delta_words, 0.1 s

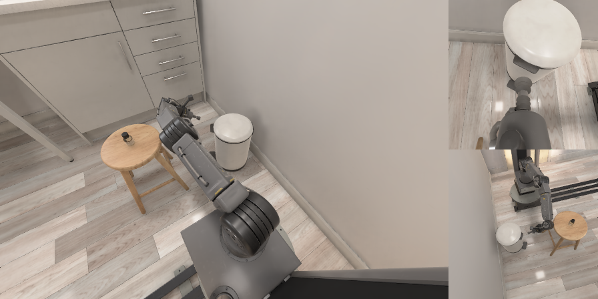R -144 662 717, 71 64 29, 59 -32 -74, 40. Camera 1109, 0 80 60, 100 0 0

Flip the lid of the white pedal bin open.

R down 20
